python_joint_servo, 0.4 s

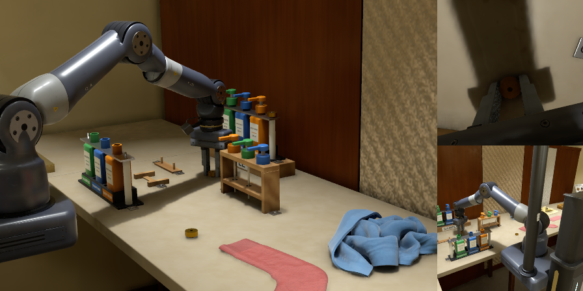R joints -21 74 39 0 67 -6, 656 234 14, 0 0 -100, -46 89 0, 28. Torso joints 494. Base. Camera -243 -1394 549, 48 85 -24, 87 -50 -3
arm.servo_j([-0.374, 1.291, 0.683, -0.001, 1.165, -0.107])
arm.gripper.move(0.028)
torso.move(0.494)
base.move(0.000, 0.000, 0.000)

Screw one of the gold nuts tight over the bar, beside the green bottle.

arm.servo_j([-0.374, 1.285, 0.682, -0.001, 1.174, -0.107])
arm.gripper.move(0.001)
